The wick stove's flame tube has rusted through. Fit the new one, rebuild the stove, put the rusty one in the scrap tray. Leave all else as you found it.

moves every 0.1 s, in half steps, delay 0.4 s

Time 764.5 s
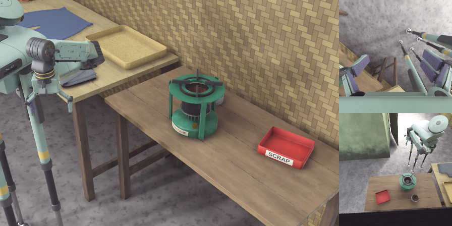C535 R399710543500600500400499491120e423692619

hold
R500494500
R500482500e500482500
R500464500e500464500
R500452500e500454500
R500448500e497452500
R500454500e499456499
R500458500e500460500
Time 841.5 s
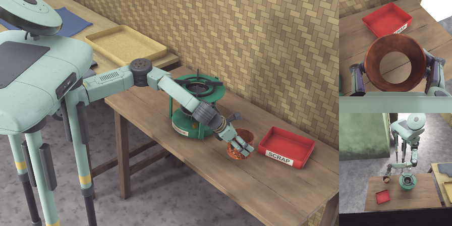C535 R580760565569570519526500403100e474712620

B469455525
B470456524
B470457524
B471458523
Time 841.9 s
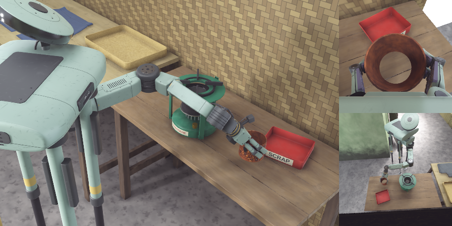C535 R592760562568570524533500406100e482712609

B472460522
B473461522
B475463521
B476465519
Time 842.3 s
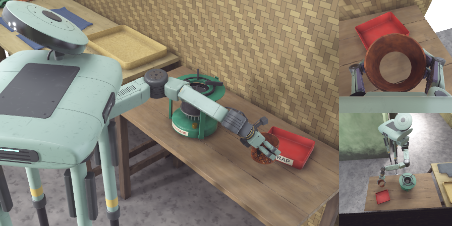C535 R604760560566570529540500408100e491712598

B477467518
B479470517
B481473515
B483476513
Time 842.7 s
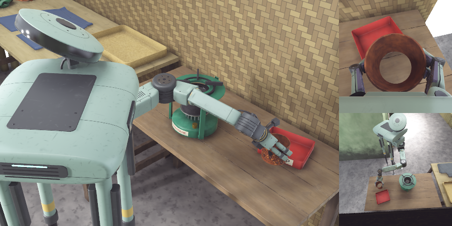C535 R614760559564570533546500411100e499712590

B485478512
B487482510
B489486508
B492489506
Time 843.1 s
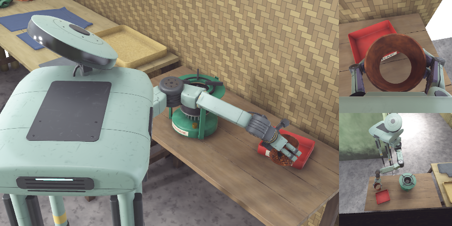C535 R622760558562570536550500414100e506712583

B495492505
B497496503
hold
hold
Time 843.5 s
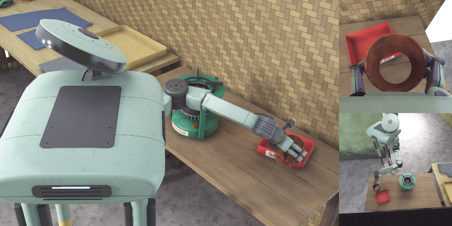C535 R626760558561570538553500415100e510712579

hold
hold
hold
R501500510
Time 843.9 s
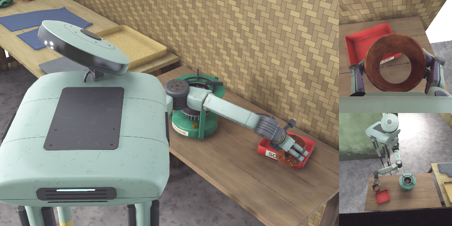C535 R627760558561570538553500415100e511712578

R506500525
R510500547500498500500
R514498565500496500500
R519500578500496500500
R522500589500496500500
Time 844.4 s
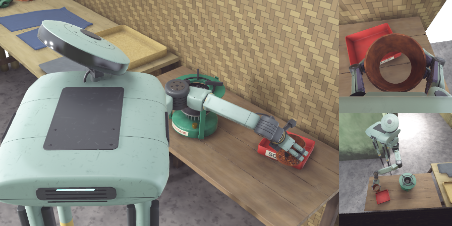C535 R627760559561570538553500415100e511712578

R520504588499496499500
R520510585
R516520564501498499500
R510524541501498499500
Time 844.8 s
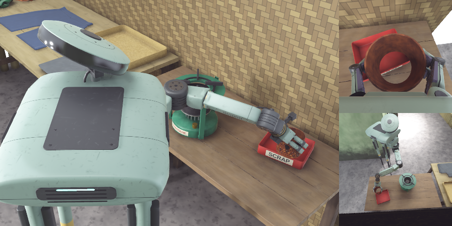C535 R631760572559570540555500417100e510713580

R504518518
R501510507
hold
hold
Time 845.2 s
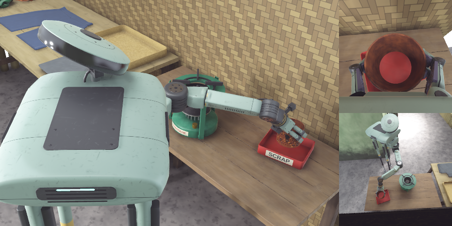C535 R635762589559570541557500418100e510716580

hold
R499510499
R499522499
R499540499
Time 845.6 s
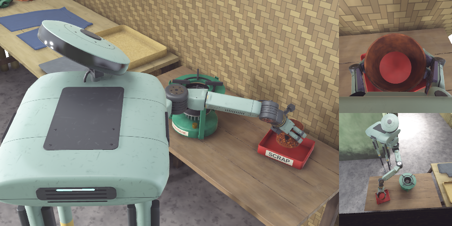C535 R636765592559570541557500418100e510718580

R500550500
R500548500
R500540500
R500524500
R500510500
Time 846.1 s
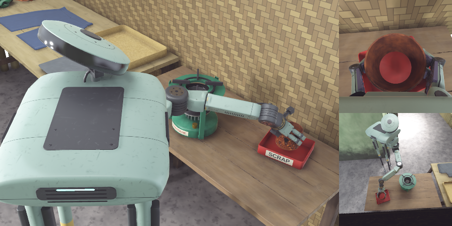C535 R635770592559570541557500418100e510721580

R500502500
hold
hold
R500502500500500500512
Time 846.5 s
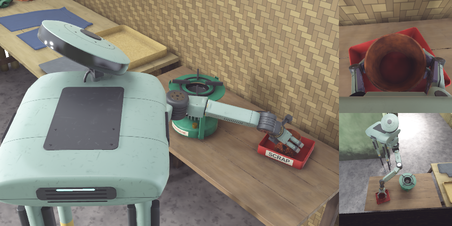C535 R635778592559570541557500418100e510725580

hold
hold
hold
hold
hold
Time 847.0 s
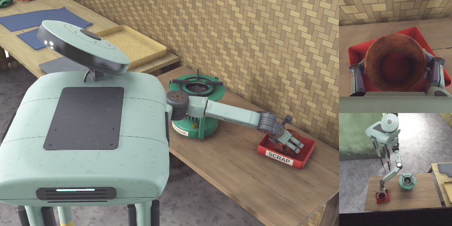C535 R635779592559570541557500418101e510725579

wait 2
R500484500500500500508
R500464500
R499434499
R497412497
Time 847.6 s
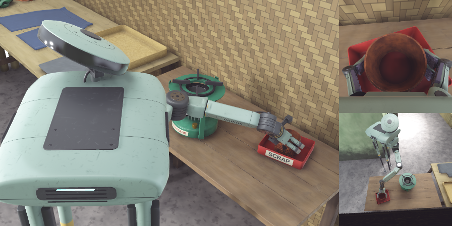C535 R635779592559570541557500418112e510725579

R493400496e492440503
R489392492e489436503
R480392486
R474396480
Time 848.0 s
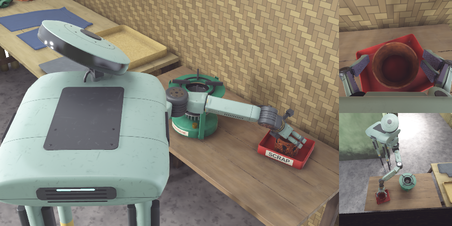C535 R635769592559569541557500418120e510721580

R470400479
R470404479
R474422483
R483448489
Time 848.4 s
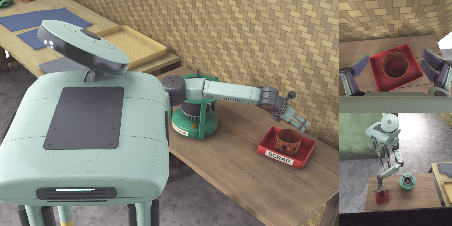C535 R632745589559569541557500418120e507709581

R491472494
R497488497
hold
hold
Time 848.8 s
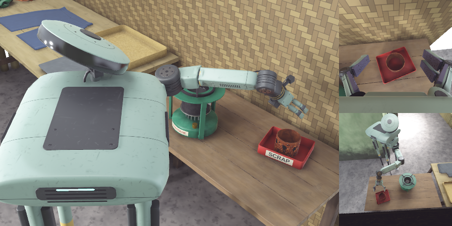C535 R626727585559569541557500418120e503698582

hold
hold
hold
hold
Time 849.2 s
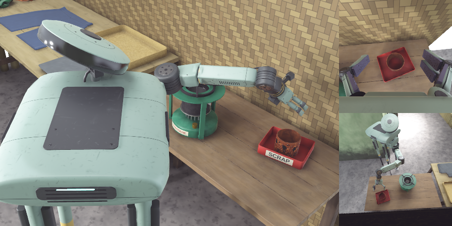C535 R625724584559570541557500418120e502696581

hold
hold
hold
hold
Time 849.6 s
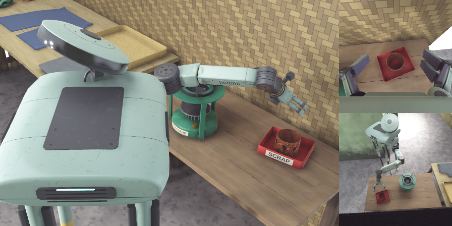C535 R625724584559570541557500418120e502696581

hold
hold
hold
hold
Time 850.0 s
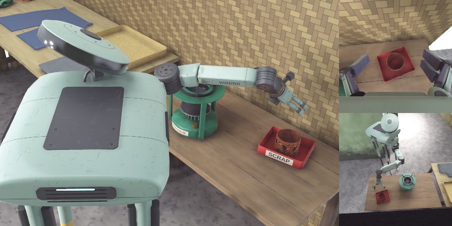C535 R625724584559570541557500418120e502696581

done
